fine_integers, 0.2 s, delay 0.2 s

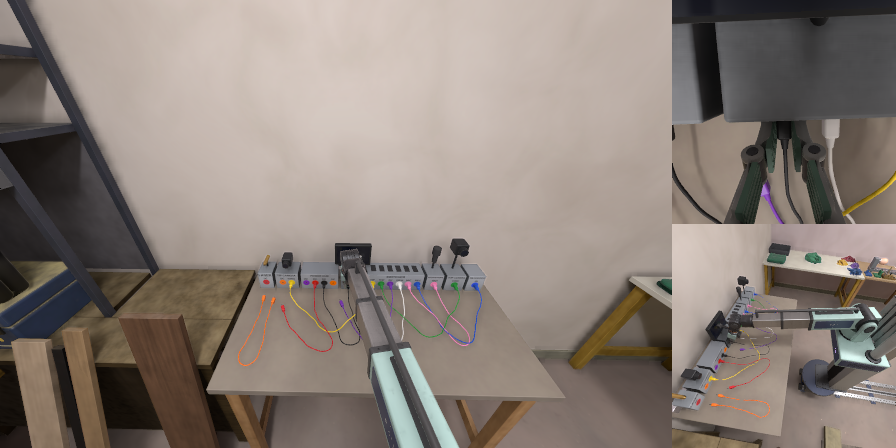R 849 131 893, 33 0 -94, 0 -100 0, 13. Base. Camera 46 172 1692, 86 2 -50, 2 -100 0
84893,13054,89304,30970,18,5253,1276,0,0,0

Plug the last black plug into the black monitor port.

84899,13053,89304,30984,48,5222,2994,-41,0,3
